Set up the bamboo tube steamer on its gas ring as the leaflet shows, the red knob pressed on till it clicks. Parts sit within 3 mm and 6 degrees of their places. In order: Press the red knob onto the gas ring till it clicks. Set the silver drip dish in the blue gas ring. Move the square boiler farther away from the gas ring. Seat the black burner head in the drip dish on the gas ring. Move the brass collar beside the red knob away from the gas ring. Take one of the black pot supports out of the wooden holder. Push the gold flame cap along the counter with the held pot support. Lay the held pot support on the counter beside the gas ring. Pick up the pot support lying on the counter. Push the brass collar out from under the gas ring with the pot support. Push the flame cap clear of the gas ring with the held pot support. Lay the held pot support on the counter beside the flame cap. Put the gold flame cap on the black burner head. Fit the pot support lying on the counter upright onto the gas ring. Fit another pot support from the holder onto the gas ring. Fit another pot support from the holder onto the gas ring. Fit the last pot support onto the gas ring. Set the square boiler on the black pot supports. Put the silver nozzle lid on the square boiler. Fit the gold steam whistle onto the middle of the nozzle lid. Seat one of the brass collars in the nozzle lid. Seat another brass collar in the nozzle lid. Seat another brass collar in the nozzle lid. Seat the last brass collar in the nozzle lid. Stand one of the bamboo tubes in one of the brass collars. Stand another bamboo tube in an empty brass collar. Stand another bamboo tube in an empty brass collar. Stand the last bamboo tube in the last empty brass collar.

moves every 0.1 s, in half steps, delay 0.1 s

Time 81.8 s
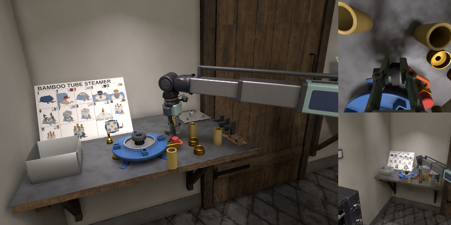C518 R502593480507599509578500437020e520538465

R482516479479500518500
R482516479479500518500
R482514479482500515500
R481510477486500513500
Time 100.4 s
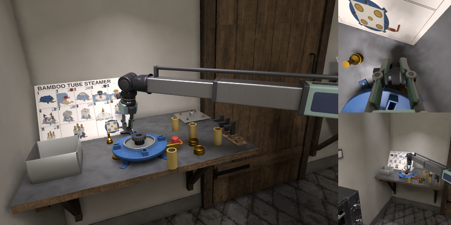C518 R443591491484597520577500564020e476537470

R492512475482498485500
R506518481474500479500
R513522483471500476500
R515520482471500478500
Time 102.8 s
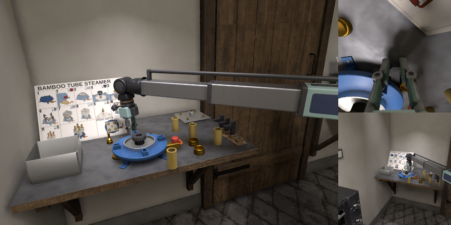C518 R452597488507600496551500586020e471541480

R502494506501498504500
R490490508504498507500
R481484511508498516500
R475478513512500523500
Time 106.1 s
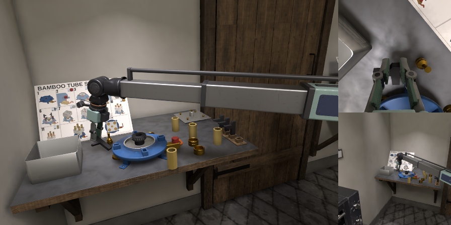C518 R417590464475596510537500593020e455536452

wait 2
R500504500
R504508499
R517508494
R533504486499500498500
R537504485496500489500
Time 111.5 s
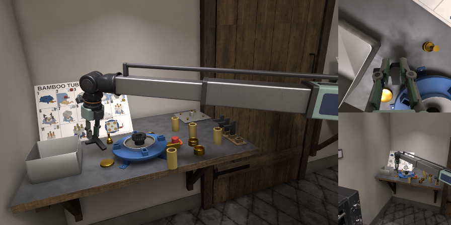C518 R418581455479597514555500583020e454526441

R514468455495454491500
R513478453495452491500
R513484453497452491500
R513490451497454491500
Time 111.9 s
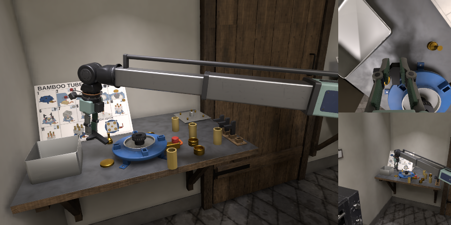C518 R420576448481598507534500594020e455522439

R513496453498454488500
R512500456498454488500
R513502457498452488500
R512504460501452489500
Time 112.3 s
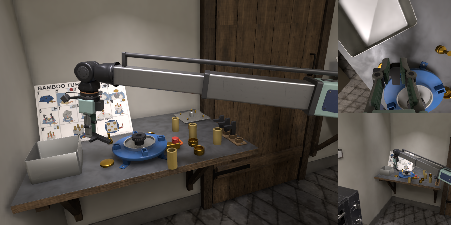C518 R422575440486599501507500600020e454521435

R512506460501454489500
R512506460501454489500
R512506460502454489500
R512506460503454490500
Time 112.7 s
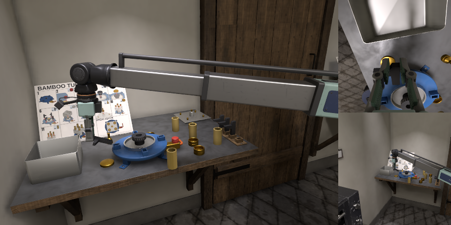C518 R424576432494600498475500597020e452522428

R512506462503454490500
R512506462503454490500
R512504462505452490500
R510504463507452491500
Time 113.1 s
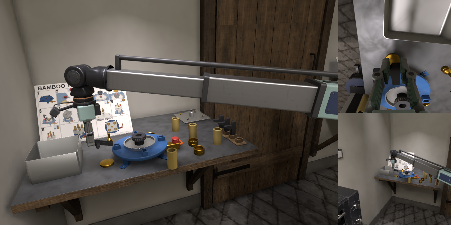C518 R426577425500600499449501586020e451523421

R510504463507454491500
R511506464507454491500
R510506463506454494500
R512506462508454493500
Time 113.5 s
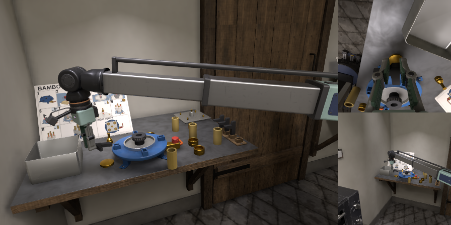C518 R428578419505600504427500568020e450524413

R512504462509454495500
R512506460509454495500
R510508461509452495500
R510510463509454495500
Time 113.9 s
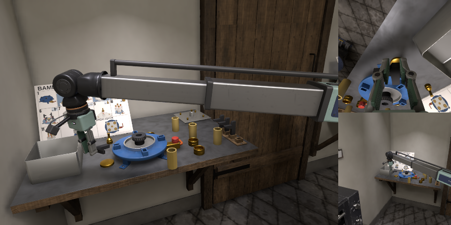C518 R430579413506599510412500548020e452525406

R510512463511454496500
R512516460511454496500
R512520460512454498500
R510524461510452499500
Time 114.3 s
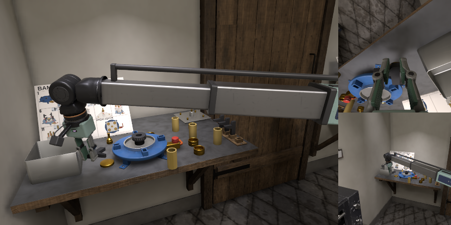C518 R432581406504598517402501522020e454527396

R510528461510452499500
R509532465511454501500
R509538465511454501500
R509546470510456503500
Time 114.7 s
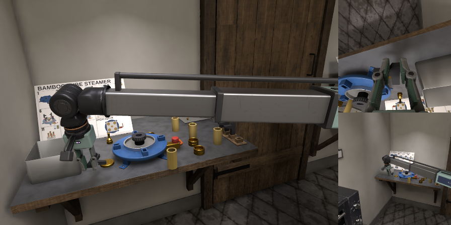C518 R433586400499597524400501493020e459533387

R507556477507464502500
R504562482505474502500
R502556489504484501500
R502546493
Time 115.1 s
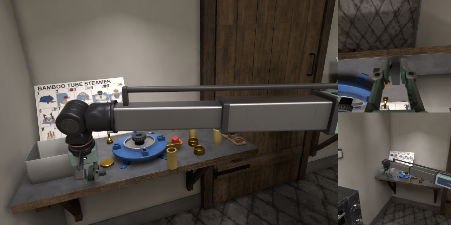C518 R434597395492596527405500469020e464544380

R501528497
R500512500
hold
hold
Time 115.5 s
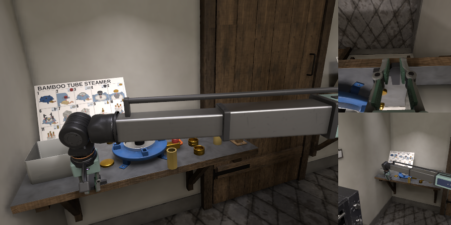C518 R435602394491596528406501467020e465547380

hold
hold
R503500501
hold
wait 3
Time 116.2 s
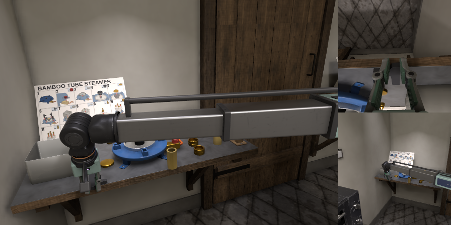C518 R435602395491595528406501467020e465547380

R500502500498500501514
hold
hold
hold
hold
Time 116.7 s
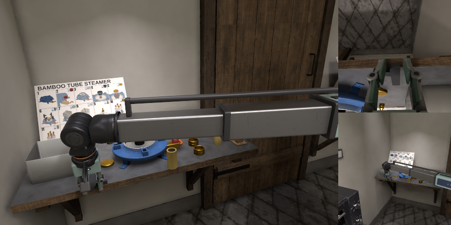C518 R435602395491596528406500467034e465548380

hold
R500488500
R500468500
R501454515497508499500
R502454537493520498500
